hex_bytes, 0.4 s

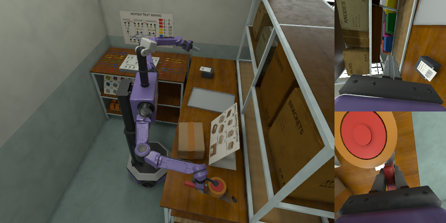R 195 1167 474, 16 99 -5, -27 0 -96, 26. L 284 915 1695, 92 28 -28, -26 96 12, 0. Base. Camera 1276, -1 72 69, 100 1 0

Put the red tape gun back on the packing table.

7E88127F8800800800D3380C7F781D7FF81D808FFF80080088D
